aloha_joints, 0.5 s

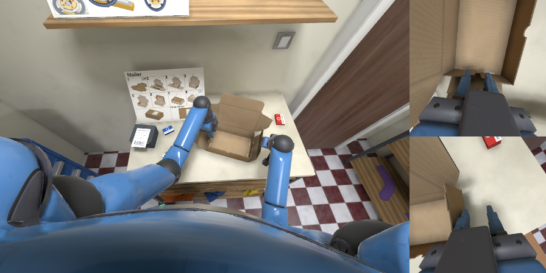R joints 4 -3 114 -2 -83 5, 511 -250 99, 47 -8 -88, -16 -99 0, 41. L joints -15 23 80 14 -100 -83, 553 38 78, -3 -25 -97, -98 19 -2, 32. Torso joints 744. Base. Head 8 60. Camera 99 22 825, 49 6 -87, 14 -99 1
[-0.266, 0.402, 1.393, 0.248, -1.747, -1.452, 0.34, 0.077, -0.059, 1.993, -0.038, -1.442, 0.085, 0.44, 0.744, 0.000, 0.000, 0.000, 0.138, 1.048]

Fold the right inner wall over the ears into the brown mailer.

[-0.266, 0.410, 1.349, 0.242, -1.725, -1.455, 0.37, -0.071, -0.023, 1.973, -0.104, -1.475, 0.215, 0.64, 0.744, 0.000, 0.000, -0.001, 0.137, 1.048]
